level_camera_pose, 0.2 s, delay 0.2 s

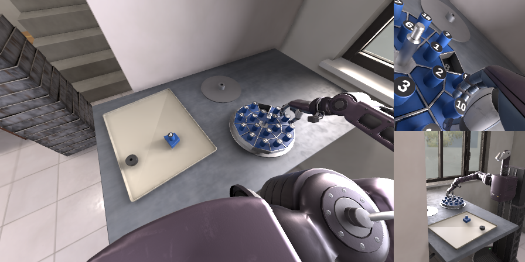R 390 451 357, 1 100 2, -34 -1 94, 31, tips 12 17 105, 20 61 106, 5 61 105, -8 33 53, -18 34 47. Base. Head -20 57. Camera 507, 0 84 54, 100 0 0
R597613339501600502466499594031t500500500i500500500m500500500r500500500l500500500 B500500500 E500500

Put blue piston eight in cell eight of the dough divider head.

R596604339501600502466499594030t500501500r500501503l500499503
